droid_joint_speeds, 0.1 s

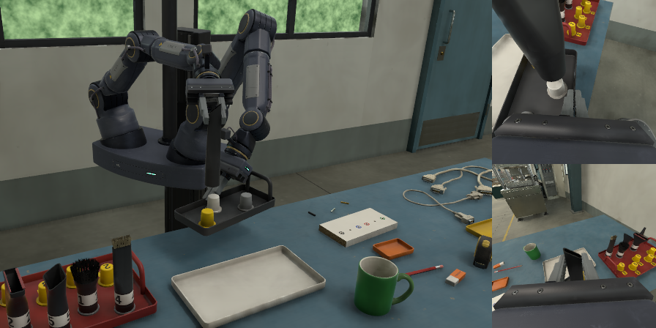R joints -69 70 -9 37 -45 38 51, 469 445 322, 73 55 -41, 60 -80 0, 29. L joints 63 13 22 112 42 31 -103, 441 423 102, 65 -23 -73, -34 -94 -1, 2. Torso joints 445. Camera 1431 948 647, -85 -37 -37, -42 91 5

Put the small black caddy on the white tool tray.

[-0.04, -0.01, -0.07, 0.12, -0.04, -0.08, 0.12, 1.00, 0.00, 0.00, 0.00, 0.00, 0.00, 0.00, 0.00, 1.00, 0.000]
